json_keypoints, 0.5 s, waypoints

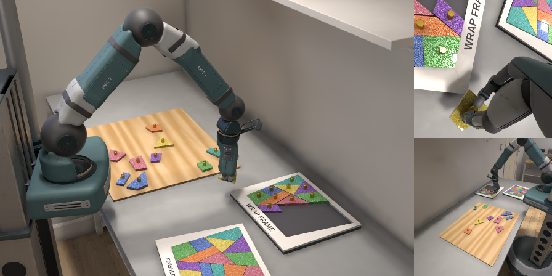R 499 147 72, 1 55 -83, -26 -80 -54, 4, tips 20 24 125, 19 45 118, 5 40 64. Base. Camera 302 -1335 985, 8 88 -46, 99 -11 -4
{"arm": {"points": [497.7, 80.5, 171.8, 502.4, 156.3, 78.1, 496.2, 137.3, 65.5], "thumb": [20.1, 23.9, 124.9], "index": [19.5, 45.1, 117.6], "middle": [5.2, 40.0, 64.2]}, "base": [0.0, 0.0, 0.000]}

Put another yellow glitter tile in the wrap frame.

{"arm": {"points": [543.7, -5.2, 181.1, 582.5, 38.1, 75.7, 566.5, 29.0, 67.9], "thumb": [20.3, 31.0, 123.4], "index": [19.8, 40.4, 115.0]}}
